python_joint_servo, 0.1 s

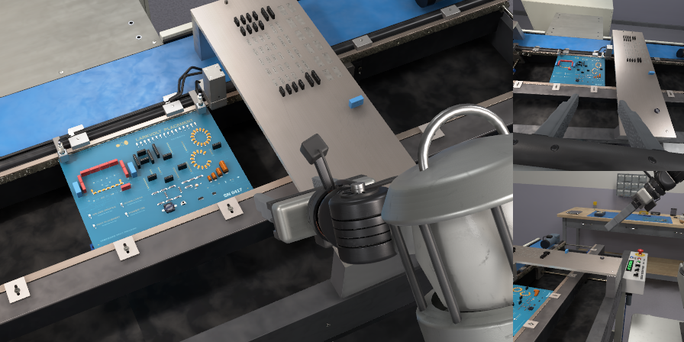R joints -72 -30 -22 141 -61 53 -92, 369 122 482, 71 -3 -71, -8 -100 -3, 75. Torso joints 272. Camera -241 442 1441, 55 -24 -80, -42 -91 -1
arm.servo_j([-1.256, -0.522, -0.386, 2.458, -1.072, 0.931, -1.604])
arm.gripper.move(0.075)
torso.move(0.272)

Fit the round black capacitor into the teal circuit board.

arm.servo_j([-1.224, -0.626, -0.570, 2.451, -1.077, 0.898, -1.843])
